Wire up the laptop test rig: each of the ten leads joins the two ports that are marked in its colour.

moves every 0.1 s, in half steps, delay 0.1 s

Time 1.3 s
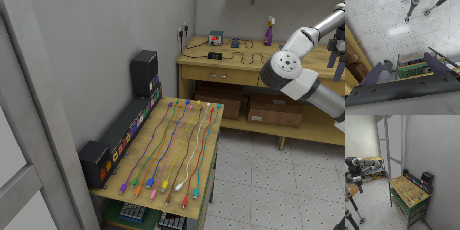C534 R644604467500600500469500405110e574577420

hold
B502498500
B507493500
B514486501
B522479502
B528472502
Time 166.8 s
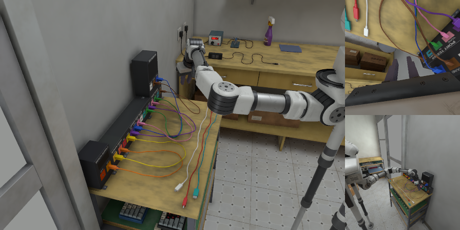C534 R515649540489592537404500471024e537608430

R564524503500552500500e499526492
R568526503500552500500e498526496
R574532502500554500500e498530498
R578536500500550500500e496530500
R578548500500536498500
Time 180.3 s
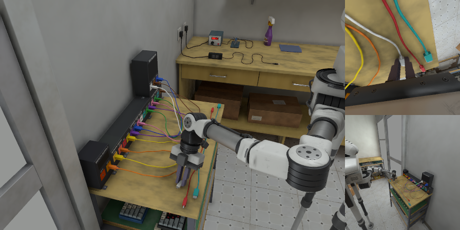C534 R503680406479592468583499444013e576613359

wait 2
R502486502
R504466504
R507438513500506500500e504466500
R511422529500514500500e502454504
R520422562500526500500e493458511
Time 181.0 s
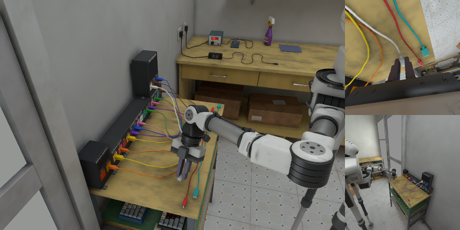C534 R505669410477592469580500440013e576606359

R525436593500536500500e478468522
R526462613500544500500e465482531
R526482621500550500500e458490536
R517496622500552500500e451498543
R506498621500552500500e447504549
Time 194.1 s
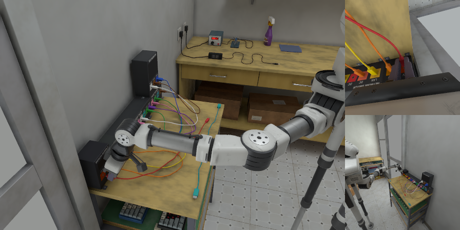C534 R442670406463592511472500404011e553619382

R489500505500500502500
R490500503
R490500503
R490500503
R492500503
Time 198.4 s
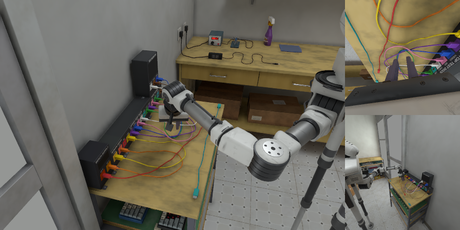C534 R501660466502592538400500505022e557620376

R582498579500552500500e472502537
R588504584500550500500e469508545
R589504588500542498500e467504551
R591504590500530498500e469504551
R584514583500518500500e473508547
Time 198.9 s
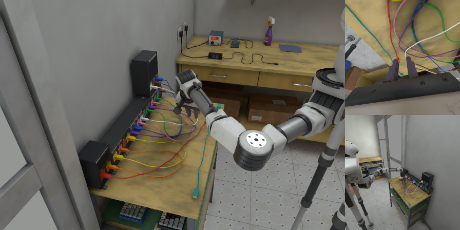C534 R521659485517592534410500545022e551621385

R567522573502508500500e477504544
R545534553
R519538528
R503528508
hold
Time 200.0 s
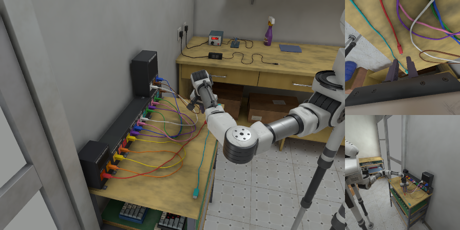C534 R536669502521592533414500552022e546625395

R502550498498502500500
R500546498e502516500
R500534500e502510498
R500518500e502506496
hold
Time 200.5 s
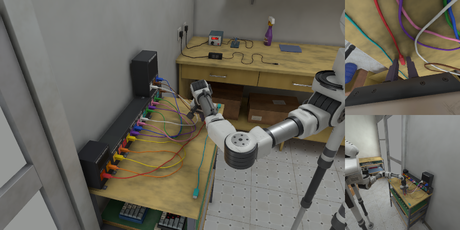C534 R537680501521592532415501553022e547631394

R500502498500500500478
hold
hold
R498502500
hold
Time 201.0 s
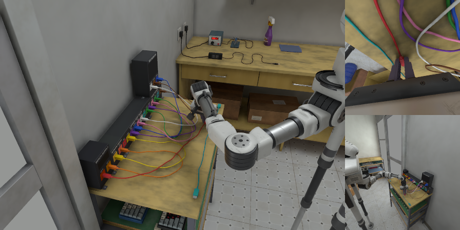C534 R537680501521592533415501553011e547631394

hold
R498488498
R498468496500498500500
R499442490500492500500
R496426477500484500500e509460475
R485428452500472500500e523458450
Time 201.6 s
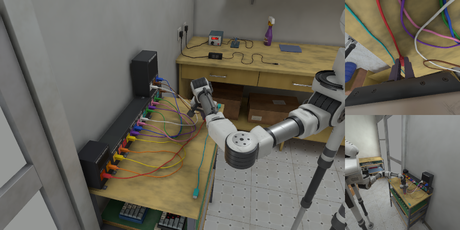C534 R537674500520592533414501550011e547628393

R473438431500458500500e537466433
R466458420500452498500e548476423
R464476418500450498500
R464490422500450500500
R463496426500450500500
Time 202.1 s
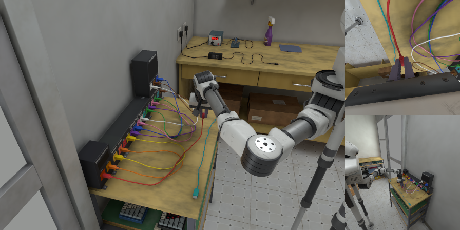C534 R529660480505592538401501511011e560620373

R459500429500450500500e547486451
R457500433498452500500
R452500437498452502500
R446500440500450500500
R441500446500450500500
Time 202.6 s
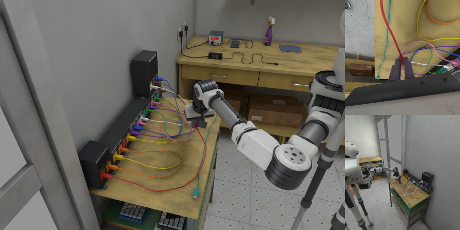C534 R519660464489592537405500470011e569618364

R436500453500450500500e509484493
R430500459500450502500e500482500
R426500462500450502500e489480511
R419500469500450500500
R412500477500450500500
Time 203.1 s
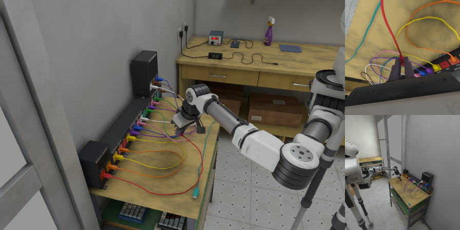C534 R499660451472592526432500427011e569613364

R404502480500450502500
R397504481498452502500e453486547
R389514484498460500500e448490557
R388524490500468500500e450506559
R407542500500482502500e454522558
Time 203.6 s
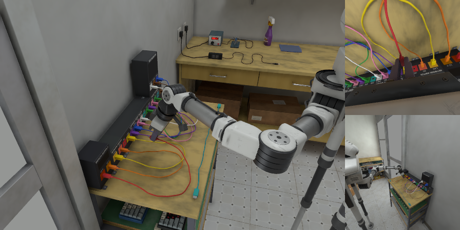C534 R472662446464593512467500406011e556612377

R431550511e465526549
R448534515e472522539
R461512512e477510530
R479502508e488504519
Re498506504
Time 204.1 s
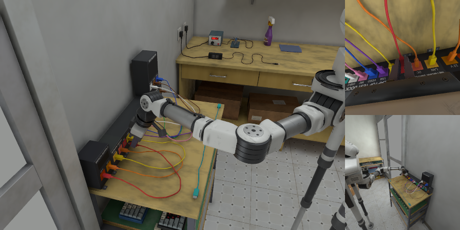C534 R456669448463592510472500404011e550616386

hold
hold
hold
hold
R498500500
R494502501
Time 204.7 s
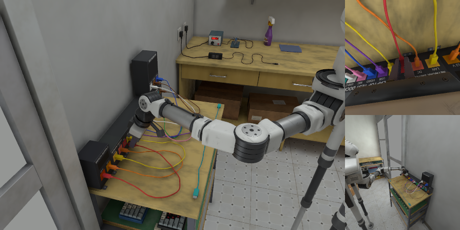C534 R456670448463592510472499404011e549617387

R492502501
R490502503
R490500503
R492500503
R492498503
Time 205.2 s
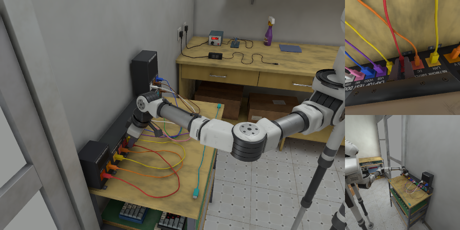C534 R453670449463592510472499404011e548617389

R490498503502500500500
R488500503
hold
hold
R490500503
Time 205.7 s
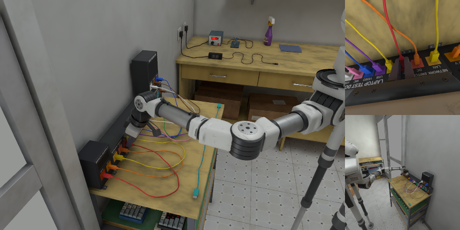C534 R452670449464593511472500404011e548617391

R483500504500500504500
R481500504501500506500
R481500504503500508500
hold
hold
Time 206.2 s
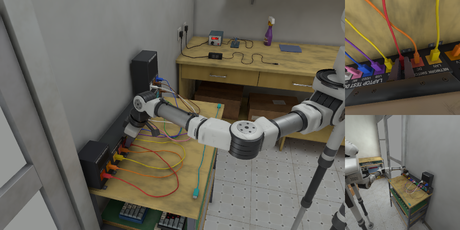C534 R451670449463592511472500404011e547618391

R494500501500500502500
R500500500500500500500
R502500498500500500500e500492496
hold
hold
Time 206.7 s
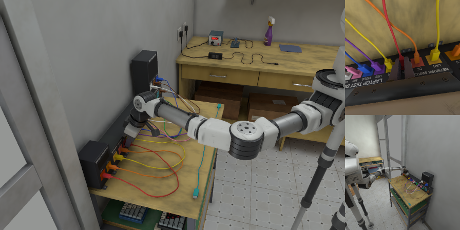C534 R451670449463592511472500404011e547617391

hold
hold
R502500500500500500510
R502500500500500500507
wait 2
R502492498
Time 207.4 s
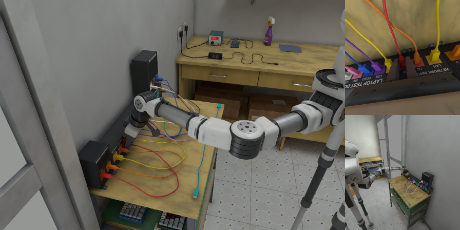C534 R451670449463592511472500404018e547617391

R506476499
R521462508500502500509
R544452525502508500500
R567456547504518502500e517480472
R585472569508530505500e522492466
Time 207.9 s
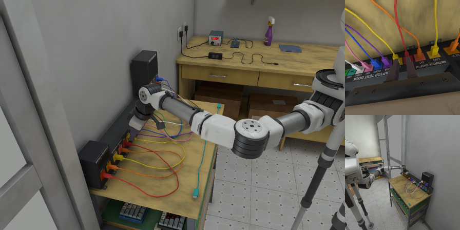C534 R460661454463592515466501406027e550613386

R596486584512540505500e522510466
R597494589514546505500e517522472
R596498586514550505500e512530479
R594500584513552507500e512532483
R590504580514552505500e507536491
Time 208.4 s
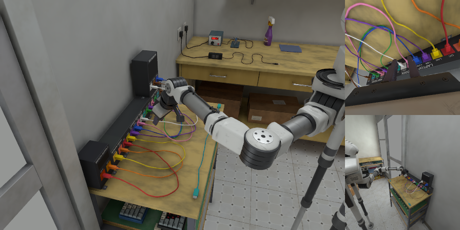C534 R483659474468587536434507425027e554616380

R586498577514552505500
R587498575514552505500
R587498575513552507500e497536508
R587500573513552507500e492534517
R589500574514552505500e490534521
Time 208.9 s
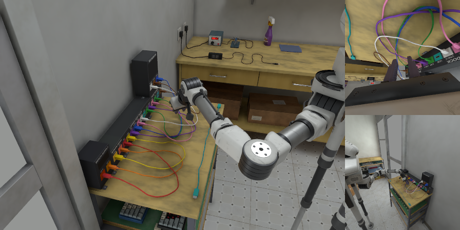C534 R509658496488579560405508470027e554627381

R593500576514552505500
R596500578513550507500
R602498581511548507500
R604498581512546505500e474520556
R604500583510538505500
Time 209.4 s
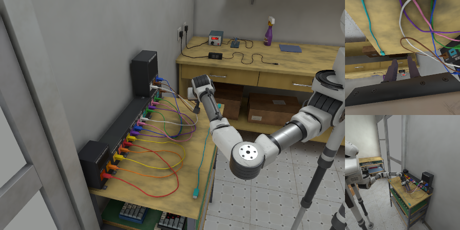C534 R535658517513572568401503516027e549636392

R602506583508526503500
R592514578504516500500e475508562
R576528566502508500500e480504554
R550536545
R522540522
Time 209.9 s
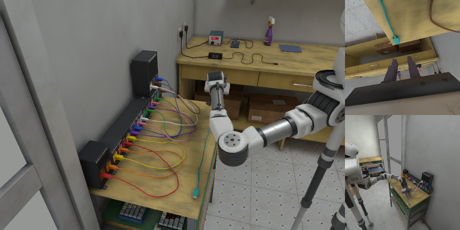C534 R556662535522570568404501529027e544637405

R503530506
R498516502
hold
hold
hold
R500512498
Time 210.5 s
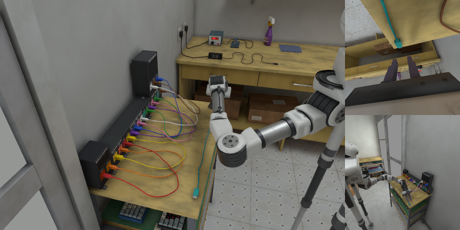C534 R557667537522570569404501529027e544641407

R502526496
R502540496500500502500
R502548496e509518493
R502544498
R500534498
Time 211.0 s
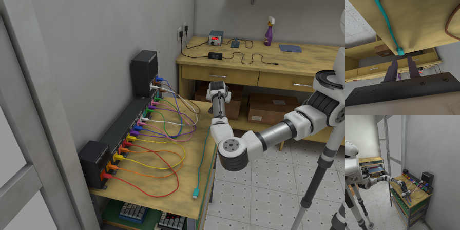C534 R558676536521570568404500529027e546645406

R500520500
hold
hold
R500500500500500500473
hold
hold
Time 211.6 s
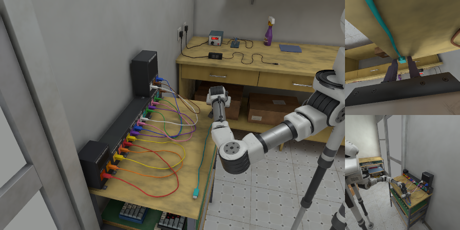C534 R558679536521570569404500529027e547647405

hold
hold
hold
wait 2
R500484500
R498462498500498500500
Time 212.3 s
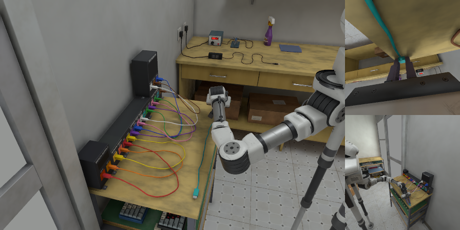C534 R558678536521570569404500529016e546646405

R498436498500492500500
R496412496500482500500e486450497
R490392497500468500500e482432496
R482384496500456498500e484424500
R466392500500450498500e485426510
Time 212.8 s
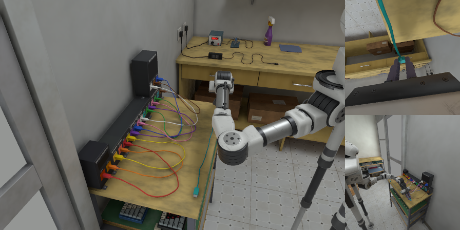C534 R555655535505570571400500507016e543632405

R447408507502448500500e486432517
R428434513502446500500e487440525
R414454515500446500500
R408474519500446500500
R404490518500446500500
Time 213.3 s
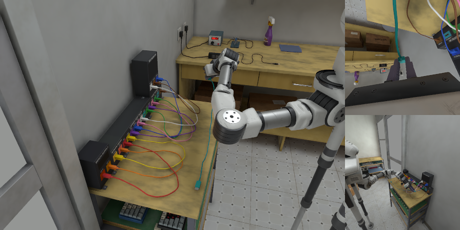C534 R536638538471570565409500459016e539618412

R402498516500446500500e491478551
R402502516500446500500e492474557
R402506516500446500500e493480564
R400514518500446502500e495490568
R398534516500446502500e497502572
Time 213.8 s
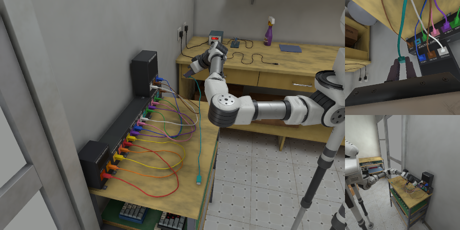C534 R509639543443570543439500421016e537613428

R402556516500448500500e499516572
R422588512500454500500e499534566
R445612508500464500500
R459612506500480500500e504554537
R465596508e504540521
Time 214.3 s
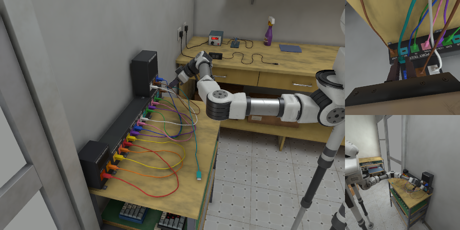C534 R491658546431570521471500404016e537619442

R467560509e503524514
R469528509498500500500
R479506506
hold
hold
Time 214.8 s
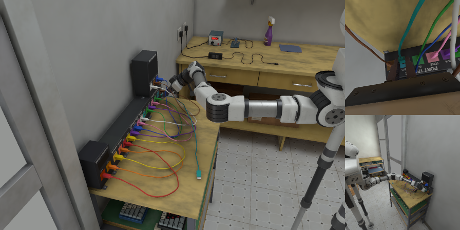C534 R484669548431570520472499404016e538625446

hold
R498500500
R494500499
R490500501502500500500
R490502501
R490500501
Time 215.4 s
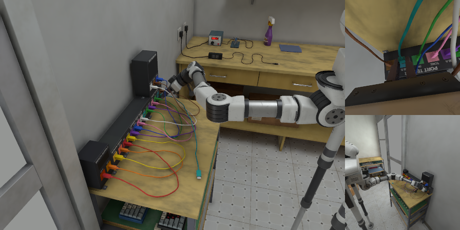C534 R483669548431570520472500404016e538625446

R490500503
R490500503
R490500503
R490500503
hold
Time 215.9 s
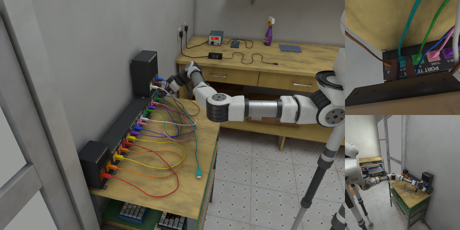C534 R481669548431570520472500404016e538626447

hold
R486500503500500504500
R480500502
R476498500501500506500
R472498499503498506500
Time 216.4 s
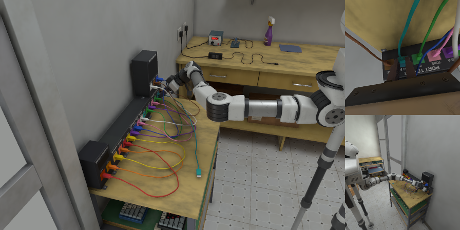C534 R480669548431569520472500404016e538626448

R476498498
hold
R490498499500500502500
R500500500500502500500
R502500498
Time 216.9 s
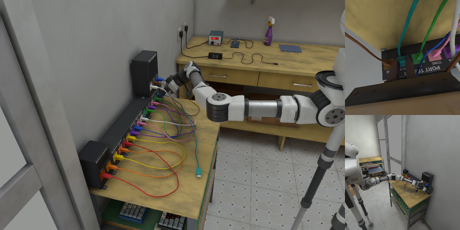C534 R480669548431569520472500404016e538626448

hold
R500500498
hold
R500500498498500500510
R500500498498500500507
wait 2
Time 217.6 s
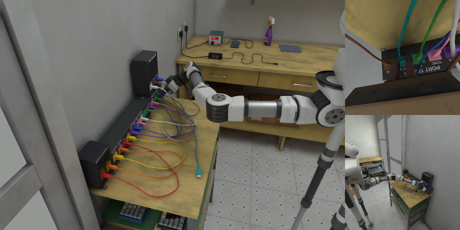C534 R480669548431569520472500404026e538626448

R502498500
R510488499e498488496
R523474494502500498504e497482490
R539454488502496498500e496472481
R554436483502492498500
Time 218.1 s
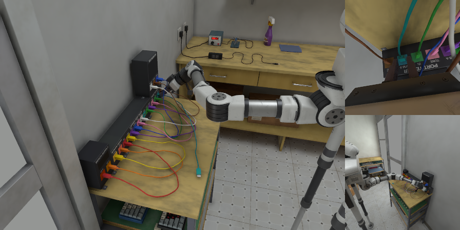C534 R482666548431569520472500404023e538624446

R569422475502482496500
R576412464505470494500
R576418442505462492500e499460494
R567430418505456490500e498460478
R553448397507452489500e500438458
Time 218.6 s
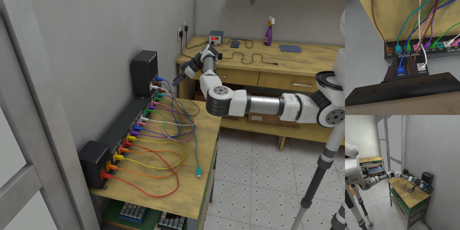C534 R501644537431572507495505400027e537613442

R540470384507448487500e506416440
R527484376507446487500e513408431
R519494377507446489500e520412428
R515502379507448487500e521434430
R514504381507448487500e521452430
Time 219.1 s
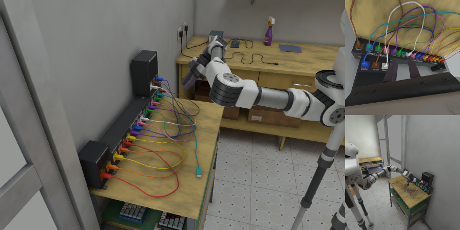C534 R510638506440578482541511409027e541592424

R514504383507446487500e523464430
R514502383507446487500e522482428
R516502383507448487500e524490422
R516502381507448489500e534474421
R517502377507448489500e543474418
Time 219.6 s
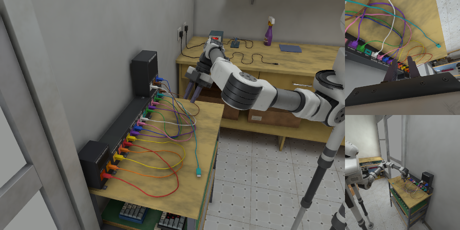C534 R514639475463586465579509439027e548586403

R517502375507448487500e543492412
R517504373507450487500e546508410
R517504373505454488500e552510409
R517512373505460490500e557512415
R514528381505466492500e568490425
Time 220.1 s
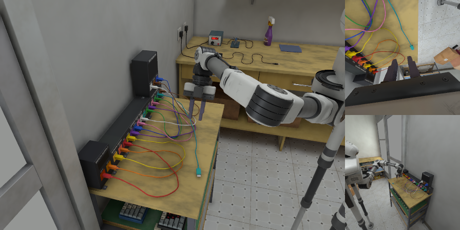C534 R519640441489591460598503480027e562586379

R509560398503476494500e557498440
R504586422500486496500e533524455
R500598458e509542471
R498592484
R498572498
